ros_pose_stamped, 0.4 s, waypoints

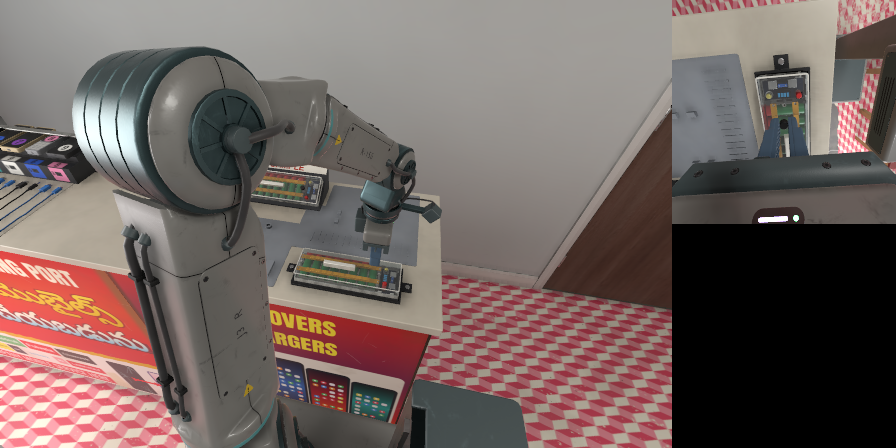R -40 -385 82, 1 -1 -100, 0 100 -1, 11. Base. Head -77 42. Camera -59 69 583, 16 -72 -68, -98 -22 0
pose: {position: {x: -0.0405, y: -0.3854, z: 0.0816}, orientation: {x: -0.001, y: 1.000, z: -0.004, w: 0.003}}
gripper: {position: 0.0105}
base: {forward: 0.0000, left: 0.0000, turn_left: 0.000}
head: {pan: -1.351, tilt: 0.742}

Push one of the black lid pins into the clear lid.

pose: {position: {x: -0.0521, y: -0.3836, z: 0.0671}, orientation: {x: -0.001, y: 1.000, z: -0.004, w: 0.001}}
gripper: {position: 0.0000}
